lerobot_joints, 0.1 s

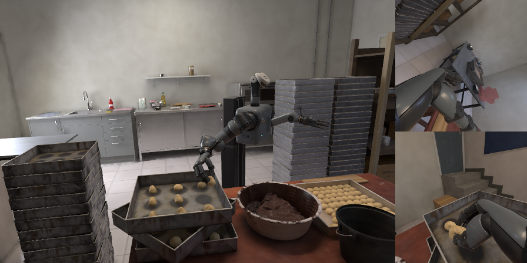R joints -48 13 67 132 33 -61 75, 108 -714 250, 61 -26 -75, -29 -95 9, 19, tips 16 26 124, 25 61 125, 6 62 125, -13 41 65. L joints -42 35 43 144 -126 36 -66, 436 353 346, 87 -50 2, -47 -80 37, 96, tips 17 13 122, 29 -106 123, 6 -107 125, -18 -107 121. Torso joints 624. Base. Camera 658 -1586 722, -56 80 -23, 83 56 -4
{"right_j1.pos": -48.0, "right_j2.pos": 12.9, "right_j3.pos": 67.4, "right_j4.pos": 131.7, "right_j5.pos": 33.1, "right_j6.pos": -60.9, "right_j7.pos": 75.5, "right_grip.pos": 20, "right_thumb_x.pos": 16.3, "right_thumb_y.pos": 26.2, "right_thumb_z.pos": 123.8, "right_index_x.pos": 24.8, "right_index_y.pos": 61.2, "right_index_z.pos": 124.6, "right_middle_x.pos": 5.6, "right_middle_y.pos": 61.7, "right_middle_z.pos": 125.1, "right_ring_x.pos": -13.2, "right_ring_y.pos": 40.7, "right_ring_z.pos": 65.1, "left_j1.pos": -41.6, "left_j2.pos": 35.5, "left_j3.pos": 42.9, "left_j4.pos": 143.6, "left_j5.pos": -125.8, "left_j6.pos": 35.6, "left_j7.pos": -65.5, "left_grip.pos": 100, "left_thumb_x.pos": 16.9, "left_thumb_y.pos": 12.7, "left_thumb_z.pos": 121.9, "left_index_x.pos": 29.1, "left_index_y.pos": -106.0, "left_index_z.pos": 123.5, "left_middle_x.pos": 5.6, "left_middle_y.pos": -106.9, "left_middle_z.pos": 124.6, "left_ring_x.pos": -18.0, "left_ring_y.pos": -107.0, "left_ring_z.pos": 121.0, "t1.pos": 624.3, "forward.pos": 0.0, "left.pos": 0.0, "turn_left.pos": 0.0}

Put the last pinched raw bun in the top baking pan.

{"right_j1.pos": -46.9, "right_j2.pos": 8.6, "right_j3.pos": 65.2, "right_j4.pos": 128.0, "right_j5.pos": 30.4, "right_j6.pos": -55.7, "right_j7.pos": 72.2, "right_grip.pos": 16, "right_thumb_x.pos": 16.6, "right_thumb_y.pos": 28.4, "right_thumb_z.pos": 123.4, "right_index_x.pos": 24.9, "right_index_y.pos": 59.9, "right_index_z.pos": 124.3, "right_middle_x.pos": 5.6, "right_middle_y.pos": 60.2, "right_middle_z.pos": 123.9, "right_ring_x.pos": -13.2, "right_ring_y.pos": 40.6, "right_ring_z.pos": 64.5, "left_j1.pos": -41.5, "left_j2.pos": 35.5, "left_j3.pos": 42.9, "left_j4.pos": 143.5, "left_j5.pos": -126.0, "left_j6.pos": 35.7, "left_j7.pos": -65.5, "left_grip.pos": 100, "left_thumb_x.pos": 16.8, "left_thumb_y.pos": 12.7, "left_thumb_z.pos": 121.9, "left_index_x.pos": 29.1, "left_index_y.pos": -105.9, "left_index_z.pos": 123.5, "left_middle_x.pos": 5.6, "left_middle_y.pos": -106.9, "left_middle_z.pos": 124.6, "left_ring_x.pos": -18.0, "left_ring_y.pos": -107.0, "left_ring_z.pos": 121.0, "t1.pos": 624.2, "forward.pos": 0.1, "left.pos": -0.1, "turn_left.pos": 0.0}
